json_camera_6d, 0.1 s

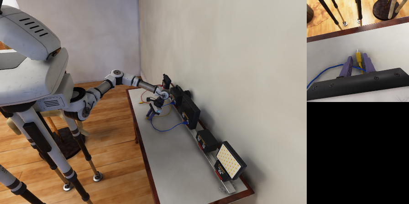R -36 115 1128, -53 76 38, -32 -59 74, 32. Base. Camera 805, 2 -79 -62
{"arm": {"position": [-0.036, 0.115, 1.128], "rotation": [-0.785, -0.269, -0.558, -0.322, -0.593, 0.738], "gripper": 0.032}, "base": [0.000, 0.000, 0.000]}

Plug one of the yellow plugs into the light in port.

{"arm": {"position": [-0.037, 0.118, 1.130], "rotation": [-0.785, -0.269, -0.558, -0.322, -0.592, 0.738], "gripper": 0.032}, "base": [0.000, 0.000, 0.000]}
